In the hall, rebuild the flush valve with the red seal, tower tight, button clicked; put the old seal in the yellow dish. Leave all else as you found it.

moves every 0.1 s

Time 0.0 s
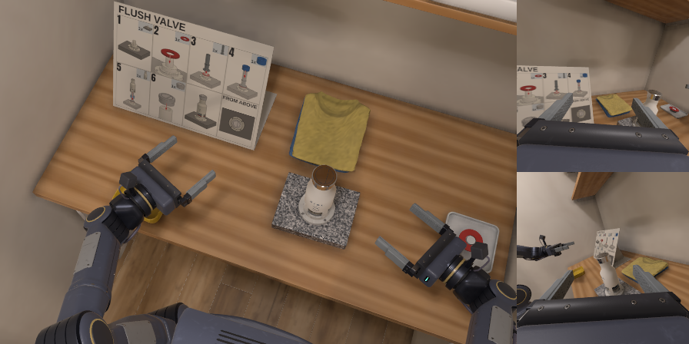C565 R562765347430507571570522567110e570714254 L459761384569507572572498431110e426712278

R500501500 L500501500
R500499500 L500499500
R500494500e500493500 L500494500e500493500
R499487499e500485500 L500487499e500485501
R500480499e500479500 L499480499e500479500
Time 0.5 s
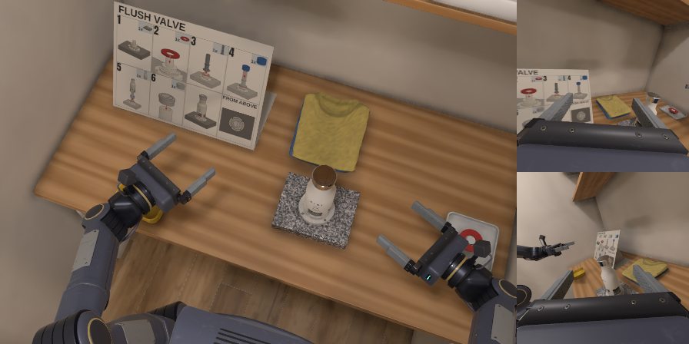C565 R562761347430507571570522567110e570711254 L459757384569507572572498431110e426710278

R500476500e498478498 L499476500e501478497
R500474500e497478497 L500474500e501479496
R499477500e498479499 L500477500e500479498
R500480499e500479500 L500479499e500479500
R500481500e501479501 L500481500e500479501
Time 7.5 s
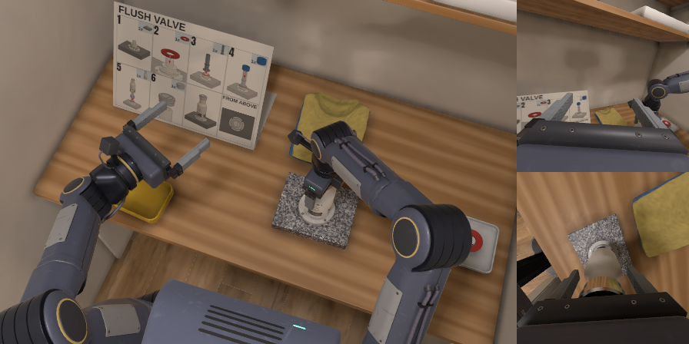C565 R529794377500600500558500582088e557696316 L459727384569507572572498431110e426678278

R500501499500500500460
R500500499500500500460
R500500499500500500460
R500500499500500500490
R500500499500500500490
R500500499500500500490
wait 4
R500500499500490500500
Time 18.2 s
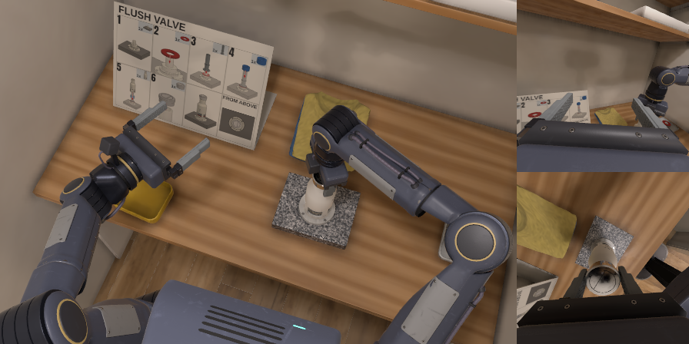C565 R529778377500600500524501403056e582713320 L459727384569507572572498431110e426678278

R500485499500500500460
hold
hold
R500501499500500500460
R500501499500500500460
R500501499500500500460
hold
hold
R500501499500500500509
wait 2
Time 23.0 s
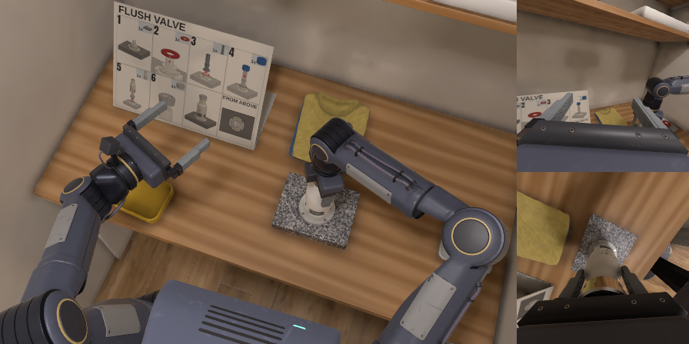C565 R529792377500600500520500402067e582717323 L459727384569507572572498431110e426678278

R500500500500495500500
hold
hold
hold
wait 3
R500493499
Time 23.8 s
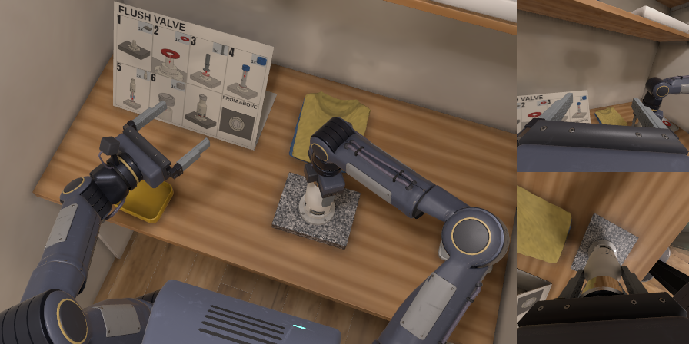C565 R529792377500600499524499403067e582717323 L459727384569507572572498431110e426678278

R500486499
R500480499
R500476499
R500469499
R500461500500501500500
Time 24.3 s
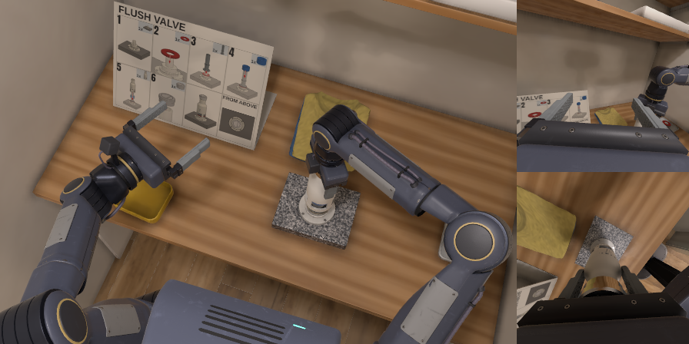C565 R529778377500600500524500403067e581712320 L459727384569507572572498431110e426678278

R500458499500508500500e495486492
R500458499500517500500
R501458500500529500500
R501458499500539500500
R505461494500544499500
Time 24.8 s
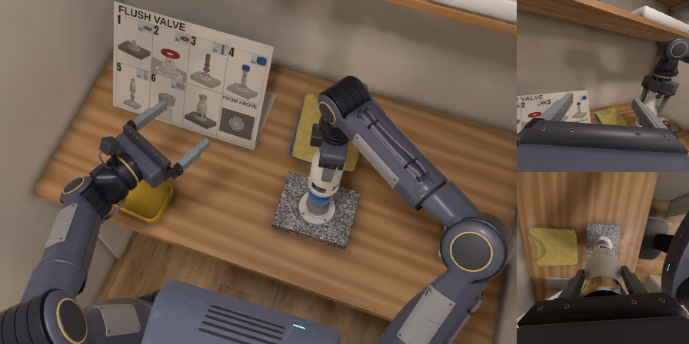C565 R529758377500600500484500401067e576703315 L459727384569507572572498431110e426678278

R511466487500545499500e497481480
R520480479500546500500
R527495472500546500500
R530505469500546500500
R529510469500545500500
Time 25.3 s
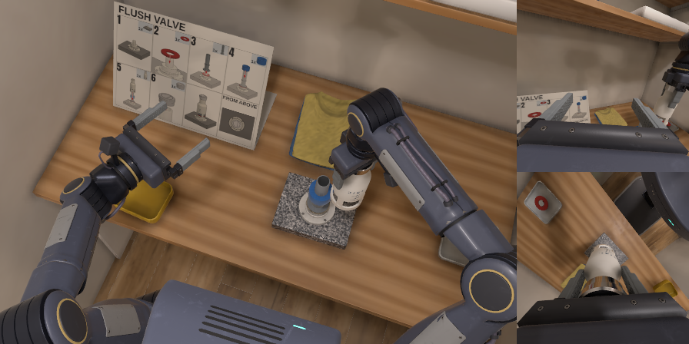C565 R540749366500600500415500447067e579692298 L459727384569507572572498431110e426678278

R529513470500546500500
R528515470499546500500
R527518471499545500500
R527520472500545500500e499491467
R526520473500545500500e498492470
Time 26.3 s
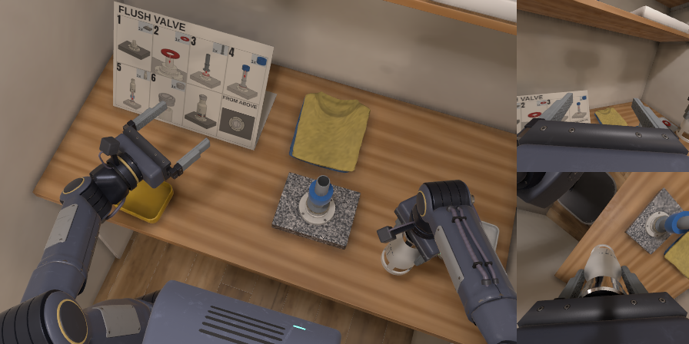C565 R571770335500600500465500594067e576681264 L459727384569507572572498431110e426678278

R524526475500546500500
R521530478499545499500
R516535483499545499500
R510539489500542500500
R504541495500533500500
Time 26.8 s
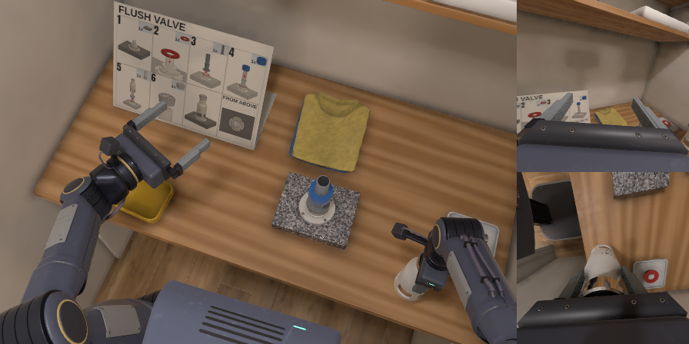C565 R579788326500600500543501590067e576682264 L459727384569507572572498431110e426678278

R501540498500524500500
R500535499500513500500
R500527499
R499519500
R499513500501500499515e508505508
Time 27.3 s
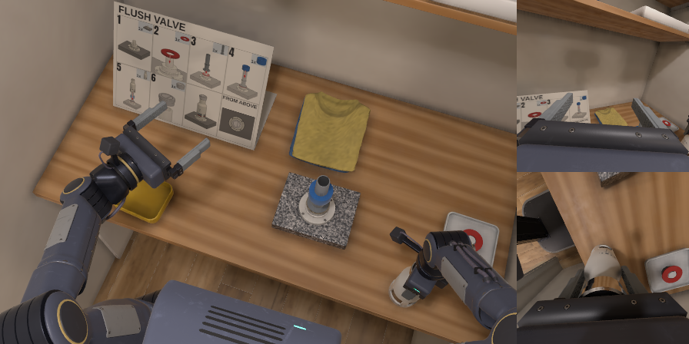C565 R579803326500600500557501582067e582686274 L459727384569507572572498431110e426678278

R500507500e505503503
hold
hold
hold
hold
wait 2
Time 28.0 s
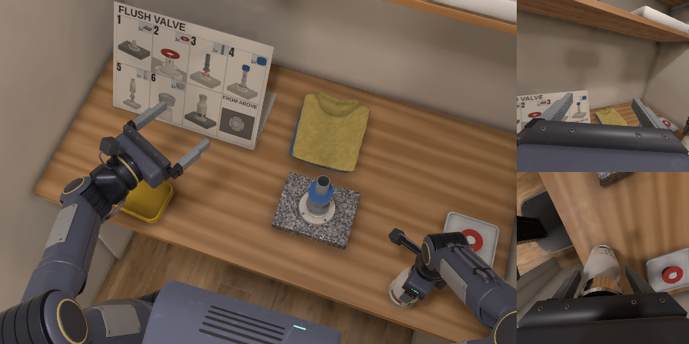C565 R579804326500600500557500582082e584687275 L459727384569507572572498431110e426678278

R500488499
R500475499
R499463500
R499455501500500501497
R495453505501500502500
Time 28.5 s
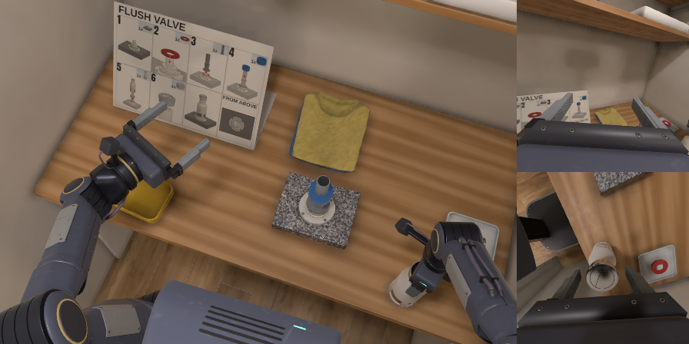C565 R579786326500600501558500582082e577682265 L459727384569507572572498431110e426678278

R489459511502500504500
R479475522505500509493
R469492533508500513492
R464500538510500514500
R462501539511500515495
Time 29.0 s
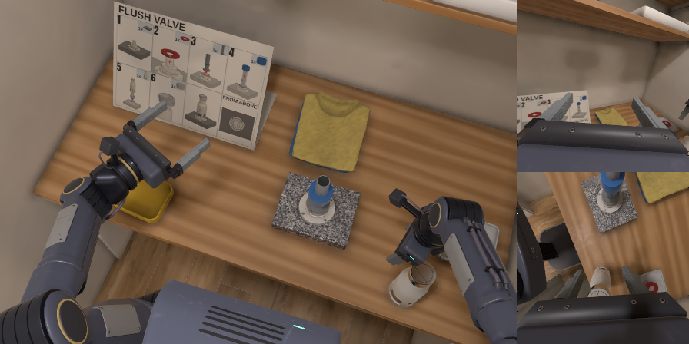C565 R565777341481597513557500582067e576681264 L459727384569507572572498431110e426678278

R463501539511500515500
R464501538510500515495
R463501538510500515500e516512523
R463500539511500515495e518514524
R464500539511501515500e518516526
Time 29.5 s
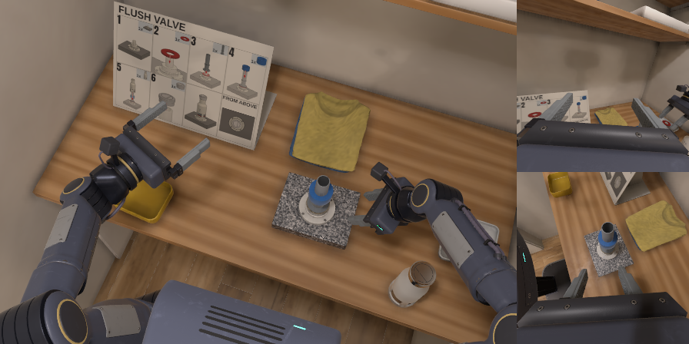C565 R545777362456585530557501582056e583687277 L459727384569507572572498431110e426678278

R465499538511501514500e517518527
R470500531509500512500
R478500523507500509500
R488500513504501505500
R496501504502501502497
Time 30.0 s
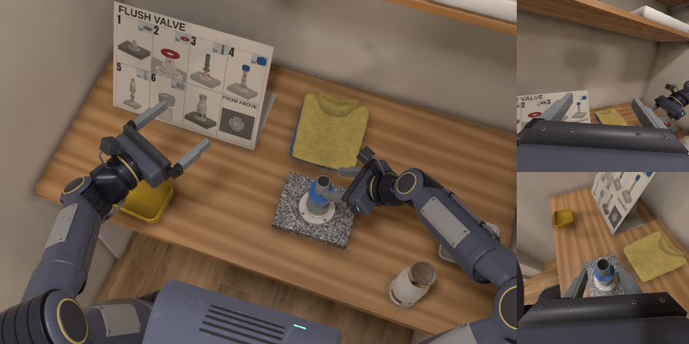C565 R533776374443572540558500582056e590694288 L459727384569507572572498431110e426678278

hold
hold
hold
hold
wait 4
R495509502
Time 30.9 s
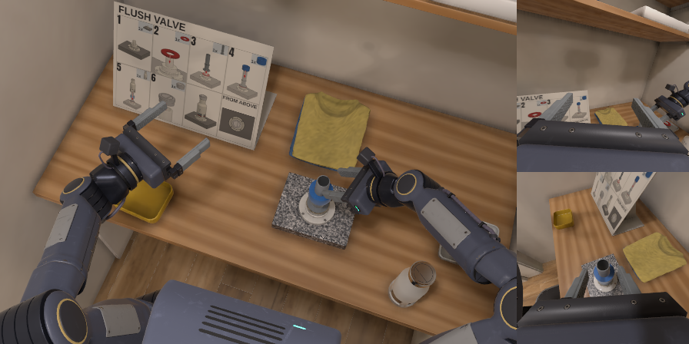C565 R533776374443572540558500582053e590695288 L459727384569507572572498431110e426678278

R490517506
R486526510
R484528512
R485524510
R489517507
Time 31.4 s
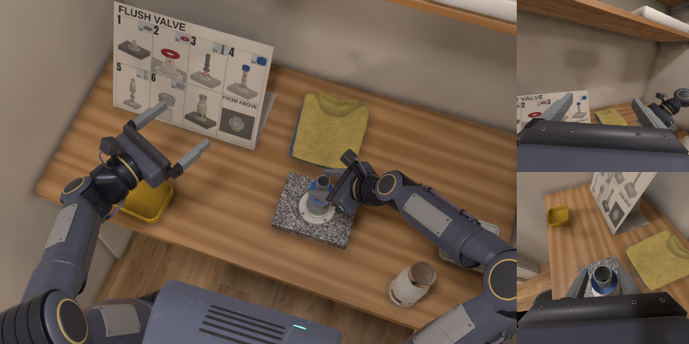C565 R527787379443572540558500582053e590701300 L459727384569507572572498431110e426678278

R495509503
R498503501
hold
R500500499500500500460
R500501499500500500460
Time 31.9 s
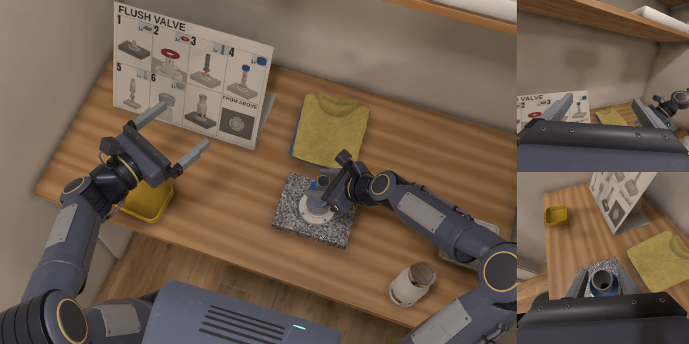C565 R525790380443572540558500582053e590702302 L459727384569507572572498431110e426678278

R500501499500499500460
R500501499500499500460
R500500500500500500465
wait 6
R500501499
hold
hold
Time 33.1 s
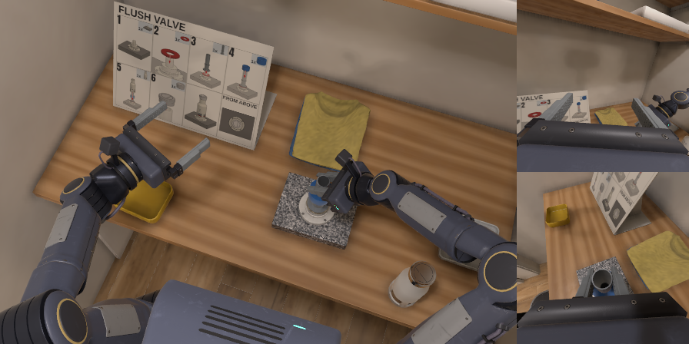C565 R525790380443572540557500582029e590702302 L459727384569507572572498431110e426678278

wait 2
R500499499
R500490499
R500480499 L502502499500501500493
R500474500 L513506501500505501500
R501471501 L528511503500509502484
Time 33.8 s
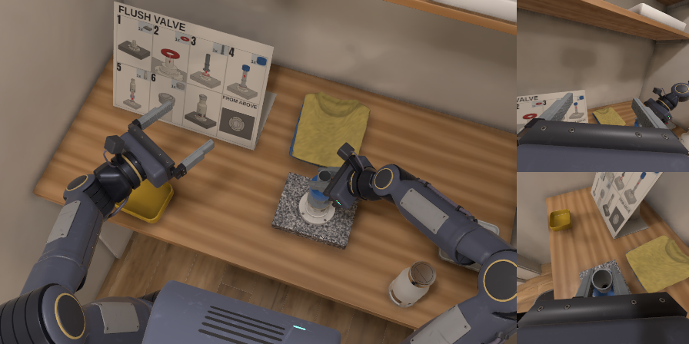C565 R525781380443572540557500582029e587698298 L463729384573508568569498427110e425678280

R505465505e495488485 L542516505499514503500
R509460509 L550519505499518504479
R513457513 L553520506499519504500
R515454514 L554521506499519504494
R516453514 L555521505499519504500
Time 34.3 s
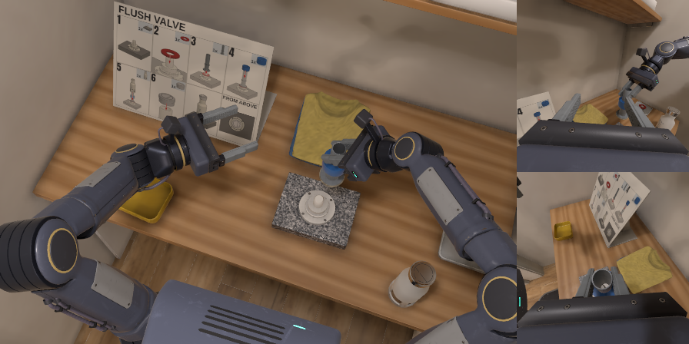C565 R531758386443572540557500582029e584692291 L490739388590515541541501409081e419679304

R515455514 L553521505499519504497
R514455514 L552521505499519504500
R515456514 L553521505499519504500
R513463511e499502506 L552521505499519505500
R510471509 L551520505499518505500
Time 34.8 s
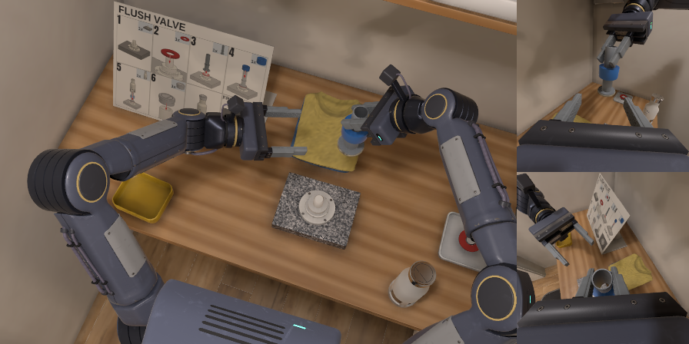C565 R539736393443572540557500582029e582690292 L519750391597523507507501400078e424687335

R505485505 L543517505499515504500
L533514503500512502500
R499500498 L517508501500507501500
hold
hold
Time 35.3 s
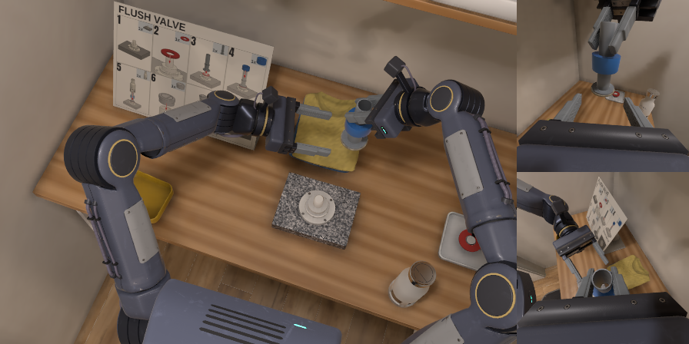C565 R540733394443572540557500582029e581691293 L531754392596526492492500400078e432694349

hold
hold
hold
R500500499 L499500498
hold
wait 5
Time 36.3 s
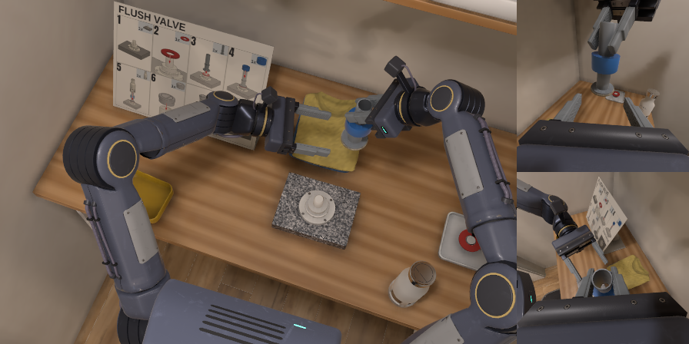C565 R540733394443572540557500582029e581691293 L530754392596526493492500400078e432694348

L509503498
L519506498
L528508498
L531509498
L527508497
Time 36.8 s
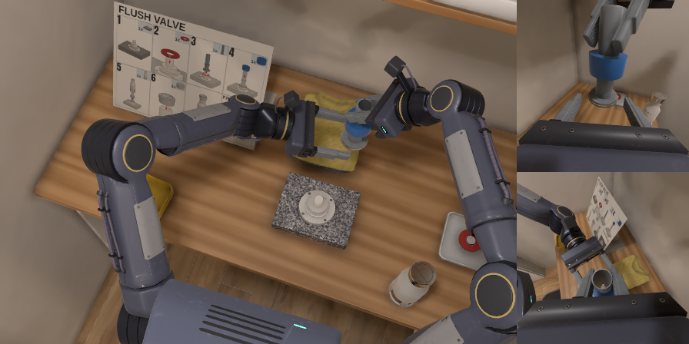C565 R540733394443572540557500582029e581691293 L543758392596526492492500400078e438697353

L518505497
L508502498
L502501499
hold
L500500499500500500495
L500500499
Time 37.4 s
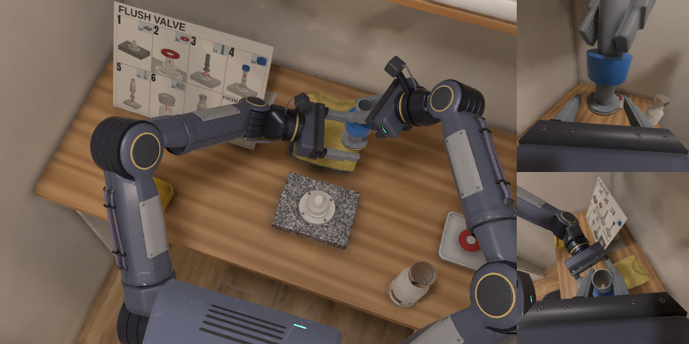C565 R540733394443572540557500582029e581691293 L546758391596526492492500400078e440698355

hold
L499501499500500500495
hold
L499500499500500500495
hold
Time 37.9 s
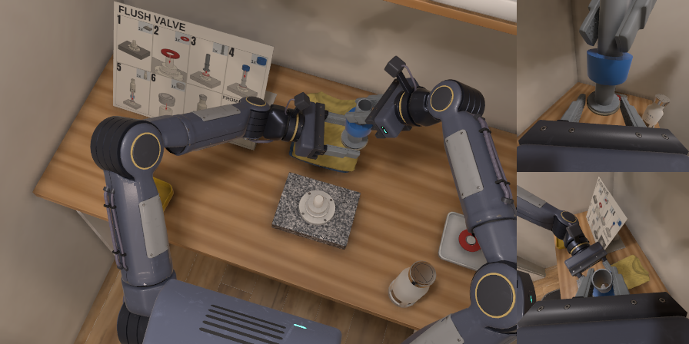C565 R540733394443572540557500582029e581691293 L546758391596526492492500400063e440698355

L500500499501500500495
hold
L500501498500500500495
hold
L499500499500500500495
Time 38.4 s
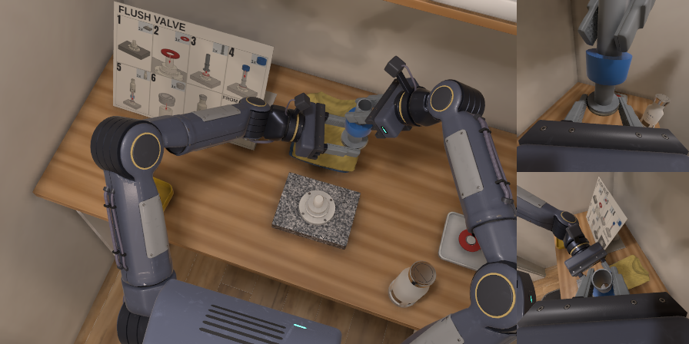C565 R540733394443572540557500582029e581691293 L546758391596526492492500400055e440698355

hold
hold
L500501499500500500495
L500503499500500500495
L499505499500500500504
L499506499
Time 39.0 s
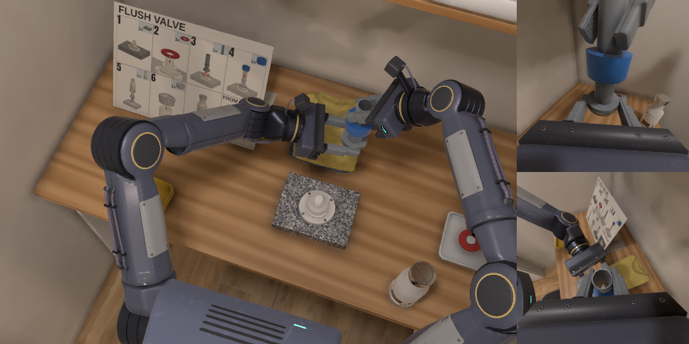C565 R540733394443572540557500582029e581691293 L546759391596526492492500400053e440699355

L499507499
L499511499
L499514499
L500509499
hold
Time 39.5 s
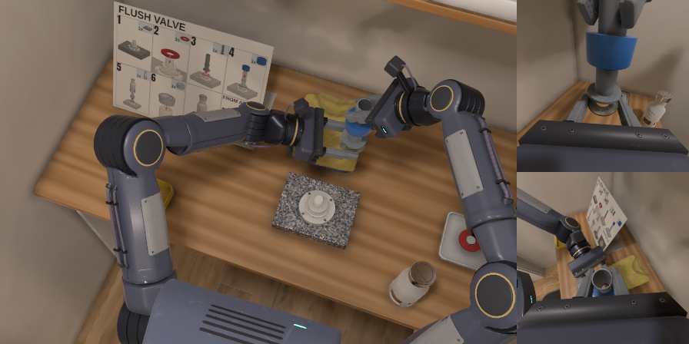C565 R540733394443572540557500582029e581691293 L546763391596526492492500400052e441701357

L499500499500499500504
hold
hold
hold
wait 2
L487501499
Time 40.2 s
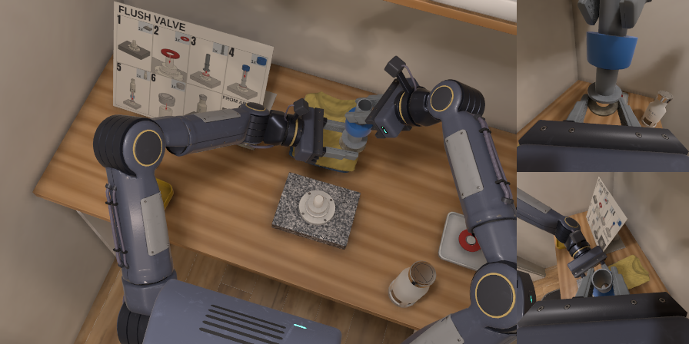C565 R540733394443572540557500582029e581691293 L546763391596526493493500400051e441701357

L472503500500499500500
L457507501499497502500
L450511500498494504500
L447516499498491506500
L448520498497489506500
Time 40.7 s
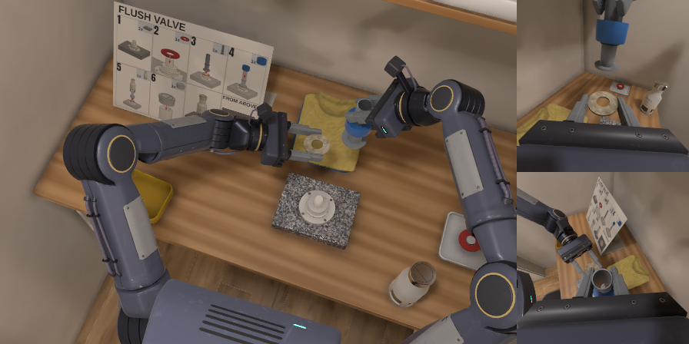C565 R540733394443572540557500582029e581691293 L524768392595531501502498400051e429696350

L448523497497488507500
L449523497497487508500
L449522497497487508500
L448522498497487507500
L447523497497488507500
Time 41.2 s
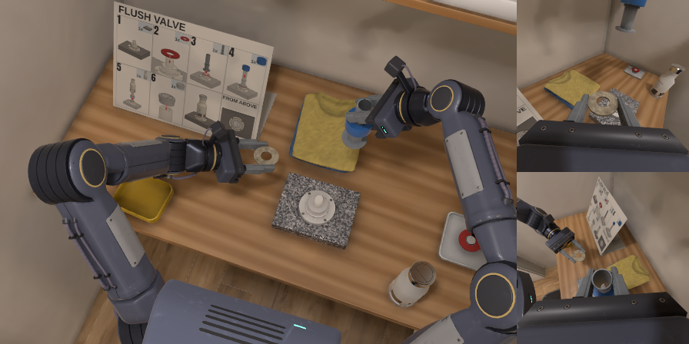C565 R540733394443572540557500582029e581691293 L497779391588543521526494404051e420691340

L448522497496488507500
L447522497496488508500
L448523497497487508500
L447523497497487507500
L447523497497487507500
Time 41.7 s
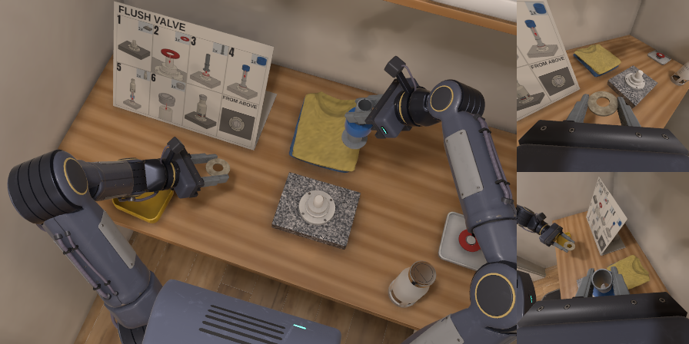C565 R540733394443572540557500582029e581691293 L471790390576555536547493412051e415689333

L447522497497488507500
L446522497496487508500
L446522497496487508500
L446522496497487508500
L447522496497487507500
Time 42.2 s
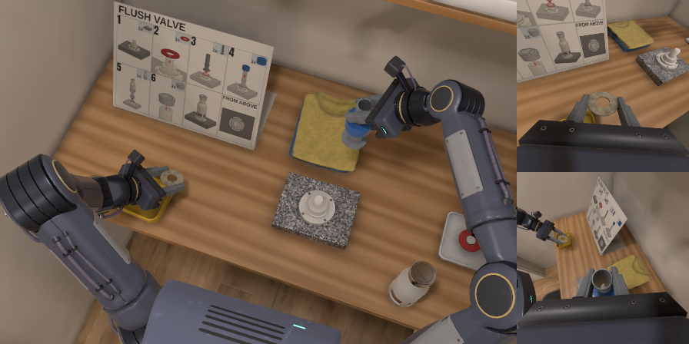C565 R540733394443572540557500582029e581691293 L442801388558566547566495425051e411690332

L448522496497487507500
L455519496497490506500
L465514497498492505500
L481508498499495503500
hold
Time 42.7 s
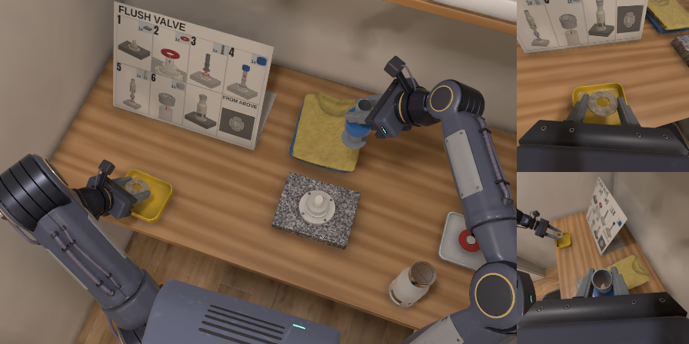C565 R540733394443572540557500582029e581691293 L419811387541574554580500439051e407694333

hold
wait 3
L501501500
hold
hold
hold
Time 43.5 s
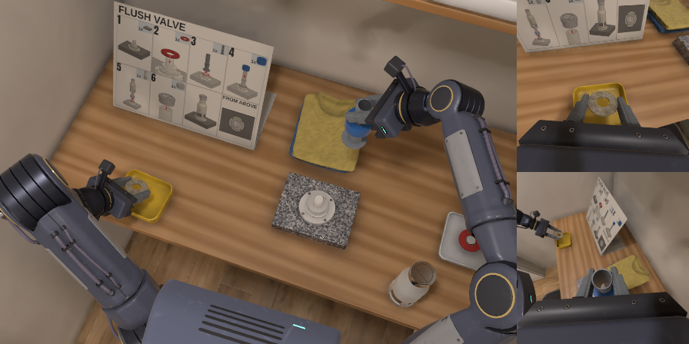C565 R540733394443572540557500582029e581691293 L419811387540574554580500440051e407694334

L502509502
L504518505
L504527506
L503531504
L501527501
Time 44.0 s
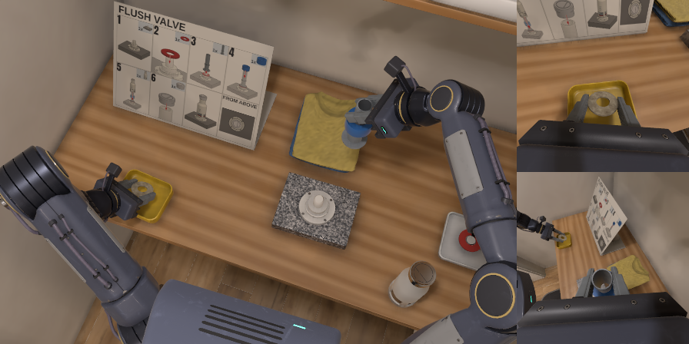C565 R540733394443572540557500582029e581691293 L421821389541574554580500440051e403702342

L500519499500500501516
L501510499
L500504499500500500500
L500501499
hold
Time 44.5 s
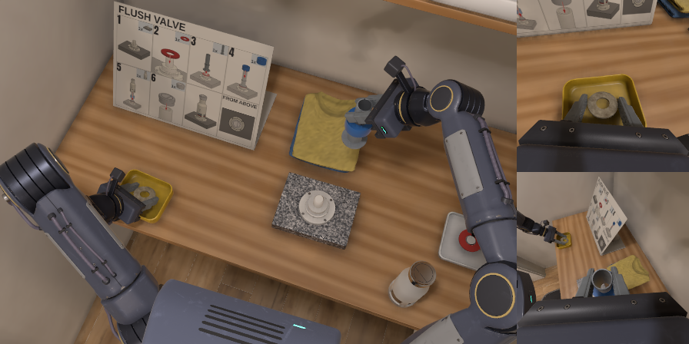C565 R540733394443572540557500582029e581691293 L421826389540574553580500440056e402706345

hold
hold
hold
L500487499
L502473499
L513464497500502500500
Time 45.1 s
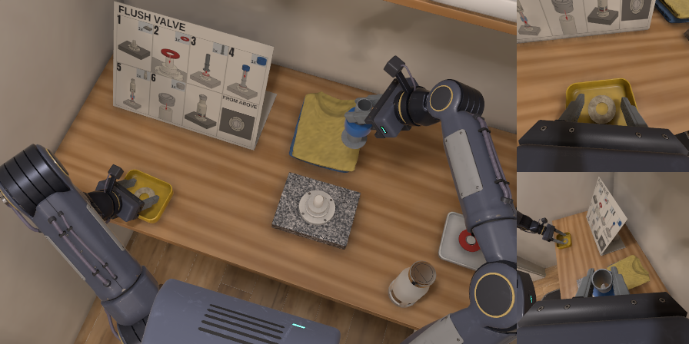C565 R540733394443572540557500582029e581691293 L421821389540574554580500440067e404701341

L527466495500504499500
L541476493500506499500
L550488492501508499500
L556493491501509498500
L557494490501509498500
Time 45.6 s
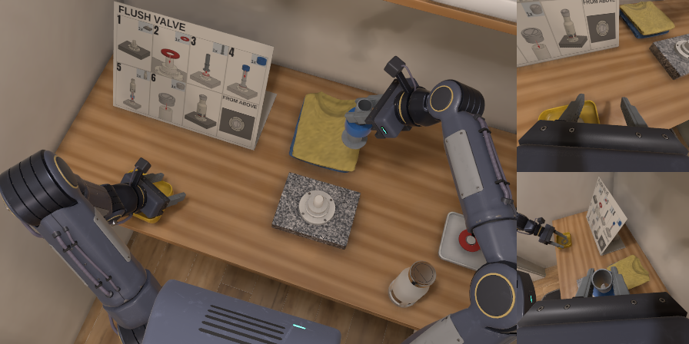C565 R540733394443572540557500582029e581691293 L443809386548573549572499431067e411692335

L555494491501509498500
L554495491500509498500
L555495490500509498500
L555494490501509498500
L555493490501509498500
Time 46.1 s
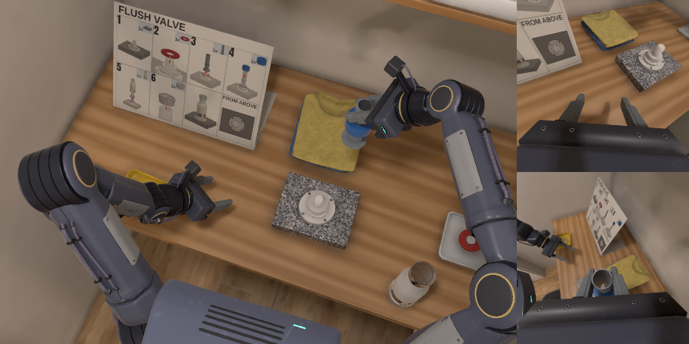C565 R540733394443572540557500582029e581691293 L473806382557571541560498420067e418691339

L555494490501509499500
L555494490501509499500
L556494490501509498500
L554494490501509498500
L555494490501509498500
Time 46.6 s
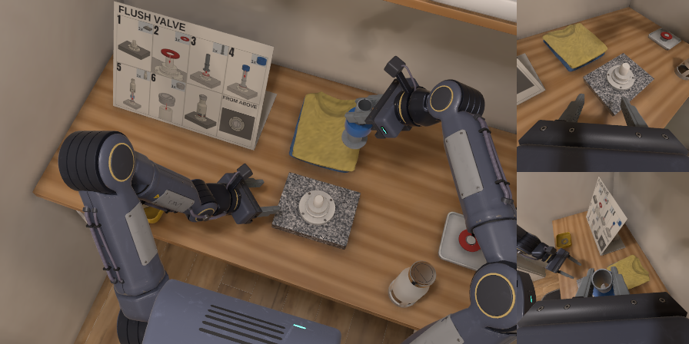C565 R540733394443572540557500582029e581691293 L502802377565569532546498411067e433691345

L554494490500509498500
L555494490500509498500e528504509
L553494490501509498500e528505508
L553495490501509499500e530507508
L554498490501508498500e531509509
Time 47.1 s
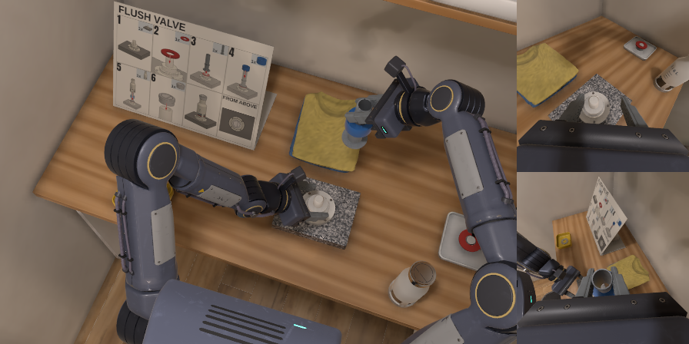C565 R540733394443572540557500582029e581691293 L532799372571567521530497405067e450694350

L554500490501508498500e532513510
L554503490501509498500e532515510
L553504490501509498503e532518511
L553507490500509498500
L552509490500508498504
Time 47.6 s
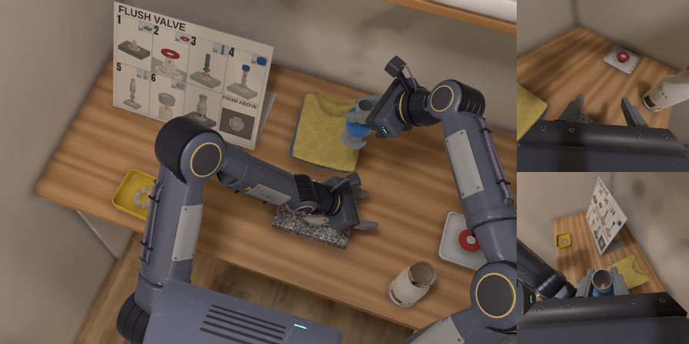C565 R540733394443572540557500582029e581691293 L561801367576565509514497401070e467703356

L552511490501508498500
L552511490501509498500
L551511491501509499500
L552511492501508498503
L552511490501508498500
